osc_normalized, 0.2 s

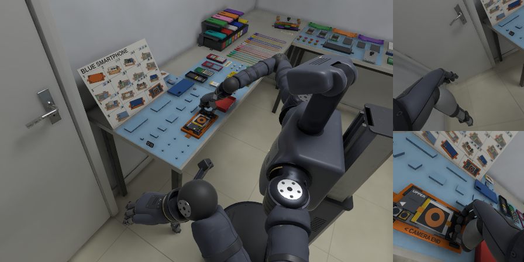R 458 -273 24, -5 6 -100, 96 -26 -6, 0, tips 17 35 107, 19 52 107, 6 44 65, -10 41 58, -22 41 53. L 365 405 220, 0 0 -100, -100 0 0, 96, tips 15 12 123, 21 -106 124, 4 -106 125, -13 -107 122, -28 -104 102. Base. Camera 203 635 800, 23 -68 -69, -93 -37 7

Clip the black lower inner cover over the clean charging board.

[0.000, 0.001, 0.031, 0.000, 0.000, 0.000, 0.90, 0.000, -0.013, -0.001, -0.007, 0.043, 0.000, 0.000, -0.008, 0.014, 0.001, -0.002, 0.014, -0.003, 0.000, 0.014, 0.000, 0.000, 0.000, 0.000, 0.000, 0.000, -1.00, 0.000, 0.000, 0.000, 0.000, 0.000, 0.000, 0.000, 0.000, 0.000, 0.000, 0.000, 0.000, 0.000, 0.000, 0.000, 0.000, 0.000, 0.000]
